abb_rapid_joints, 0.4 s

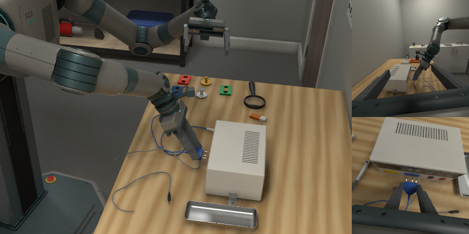R joints 99 23 -124 104 -125 53 -89, 695 -85 858, 50 8 -86, 15 -99 -1, 41. L joints 31 33 -3 101 -75 74 -42, 639 194 1075, 29 -95 -13, -95 -30 8, 128. Torso joints 700. Camera 1013 -1263 1824, -26 78 -57, 95 32 2
T_ROB_R: MoveAbsJ [99.1,22.7,-124.4,104.1,-125.3,52.7,-88.5], vmax, fine, tool0;
T_ROB_R: g_MoveTo 40.6;
T_ROB_L: MoveAbsJ [30.7,32.9,-2.7,101.5,-74.8,73.6,-41.9], vmax, fine, tool0;
T_ROB_L: g_MoveTo 128.0;
Set_torso [699.7];

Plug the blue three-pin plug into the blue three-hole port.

T_ROB_R: MoveAbsJ [99.0,21.9,-124.5,102.1,-124.1,52.0,-90.5], vmax, fine, tool0;
T_ROB_R: g_MoveTo 30.9;
